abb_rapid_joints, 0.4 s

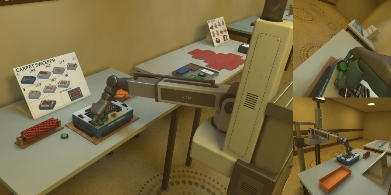R joints -12 81 132 40 -76 -86, 624 245 64, 0 4 -100, 0 100 4, 13, tips 16 24 104, 18 72 104, 7 33 77, -8 29 70, -16 30 61. Torso joints 709. Base. Camera -285 1101 912, 52 -71 -48, -78 -62 8
MoveAbsJ [-12.1,81.2,131.6,39.5,-75.7,-86.0], vmax, fine, tool0;
g_MoveTo 12.8;
Set_thumb [16.4,24.4,103.8];
Set_index [17.8,72.0,103.8];
Set_middle [6.8,32.6,77.0];
Set_ring [-7.8,29.0,69.8];
Set_little [-16.5,30.0,60.9];
Set_torso [709.5];
Set_base [0.0,0.0,0.0];

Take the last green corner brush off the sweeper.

MoveAbsJ [-11.0,80.0,131.6,43.6,-75.6,-88.8], vmax, fine, tool0;
g_MoveTo 0.6;
Set_thumb [20.8,55.7,87.3];
Set_index [23.2,43.3,85.6];
Set_middle [6.8,31.6,71.5];
Set_ring [-7.7,28.1,64.8];
Set_little [-15.6,30.1,58.6];
Set_base [0.0,-0.2,0.0];
